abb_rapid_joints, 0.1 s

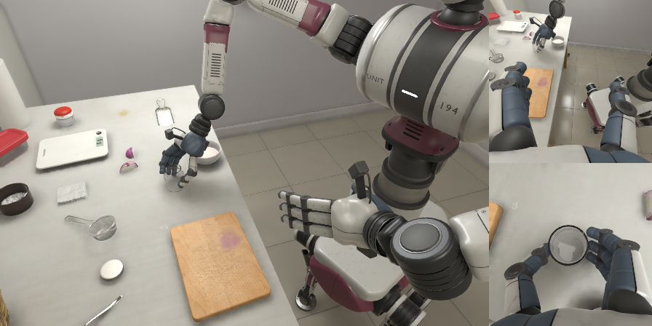R joints 136 44 -5 113 -14 23 59, 560 -433 41, 62 0 -79, 0 -100 0, 54, tips 0 -38 145, 23 33 147, 0 34 147, -23 33 147. L joints 132 32 36 99 20 -55 -26, 491 34 269, -29 -86 -43, -95 32 -1, 126, tips 0 76 145, 23 -74 147, 0 -74 147, -23 -74 147. Torso joints 187. Camera 875 279 706, -49 -60 -64, -78 63 0
T_ROB_R: MoveAbsJ [135.5,43.5,-4.9,112.6,-13.5,23.2,58.9], vmax, fine, tool0;
T_ROB_R: g_MoveTo 54.4;
T_ROB_R: Set_thumb [0.0,-38.1,145.2];
T_ROB_R: Set_index [23.0,33.0,146.9];
T_ROB_R: Set_middle [0.0,34.1,147.0];
T_ROB_R: Set_ring [-23.0,33.0,146.9];
T_ROB_L: MoveAbsJ [131.7,31.6,36.2,99.5,19.6,-54.8,-26.4], vmax, fine, tool0;
T_ROB_L: g_MoveTo 126.1;
T_ROB_L: Set_thumb [0.0,75.8,144.9];
T_ROB_L: Set_index [23.0,-74.1,146.5];
T_ROB_L: Set_middle [0.0,-74.1,146.5];
T_ROB_L: Set_ring [-23.0,-74.1,146.5];
Set_torso [186.7];

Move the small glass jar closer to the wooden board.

T_ROB_R: g_MoveTo 52.6;
T_ROB_R: Set_thumb [0.0,-37.7,145.1];
T_ROB_R: Set_index [23.0,28.0,146.9];
T_ROB_R: Set_middle [0.0,34.1,146.0];
T_ROB_R: Set_ring [-23.0,28.0,146.9];
